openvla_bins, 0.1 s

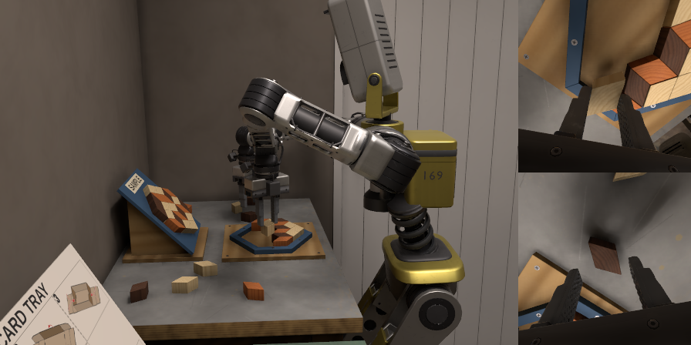R -29 91 1685, 2 97 23, 59 -20 78, 54. L 23 127 1420, 2 97 22, 88 -13 46, 32. Base. Camera 538, -2 -97 -23

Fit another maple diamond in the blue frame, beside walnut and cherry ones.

128 128 128 128 128 128 126 129 129 129 128 124 127 66 128 128 128
